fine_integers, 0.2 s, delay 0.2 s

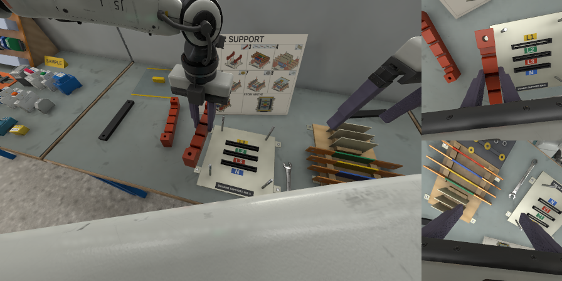R 310 -390 211, 0 0 -100, 0 100 0, 128. L 410 -26 127, 0 1 -100, -41 -91 -1, 30. Base. Camera 139 -10 474, 52 -7 -85, -14 -99 0
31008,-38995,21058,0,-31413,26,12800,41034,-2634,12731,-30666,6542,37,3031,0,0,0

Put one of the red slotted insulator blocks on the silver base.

30969,-38970,21038,-1,-31416,0,12800,40192,-7141,12370,-30783,6132,51,2022,-8,-6,-1
